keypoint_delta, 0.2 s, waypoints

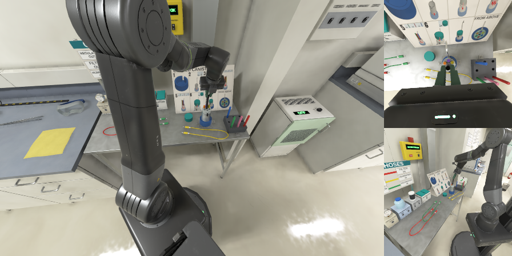R 90 428 576, -4 94 34, 99 0 11, 10. Base. Camera 664, 0 78 63, 100 0 0

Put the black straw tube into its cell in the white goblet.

R501543500509500501489500499 B500500500
